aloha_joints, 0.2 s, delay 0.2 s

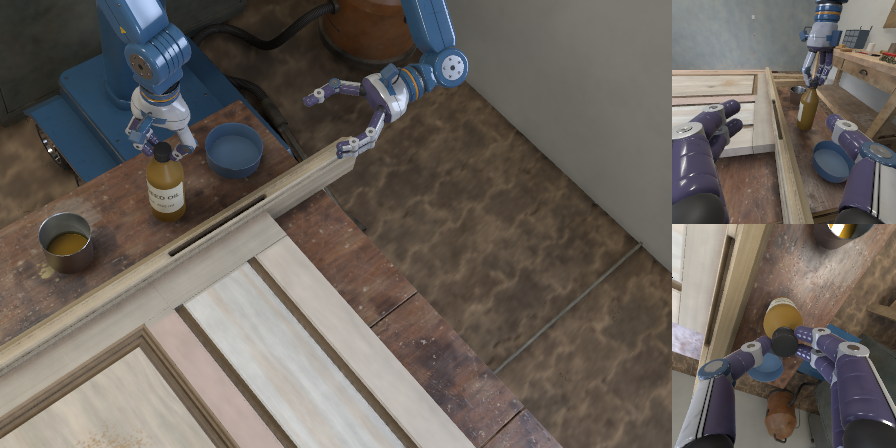R joints 151 21 114 -30 -39 164, 484 -304 193, 0 0 -100, -87 -49 0, 24, tips 0 -22 146, 12 19 146, -12 20 147. L joints 106 -7 56 81 -87 -42, 625 -65 239, -18 -97 -18, -98 18 -1, 95, tips 0 56 145, 12 -55 147, -12 -55 147. Torso joints 672. Camera 1161 -731 1315, -30 43 -85, 65 75 15
[1.855, -0.121, 0.984, 1.421, -1.522, -0.729, 0.75, 0.000, 0.056, 0.145, 0.012, -0.055, 0.147, -0.012, -0.055, 0.147, 2.639, 0.362, 1.984, -0.518, -0.674, 2.865, 0.19, 0.000, -0.022, 0.146, 0.012, 0.019, 0.146, -0.012, 0.020, 0.147, 0.672]

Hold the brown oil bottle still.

[1.854, -0.121, 0.984, 1.421, -1.522, -0.729, 0.76, 0.000, 0.057, 0.145, 0.012, -0.056, 0.147, -0.012, -0.056, 0.147, 2.639, 0.361, 1.985, -0.518, -0.674, 2.866, 0.05, 0.000, -0.006, 0.140, 0.012, 0.009, 0.143, -0.012, 0.008, 0.143, 0.672]
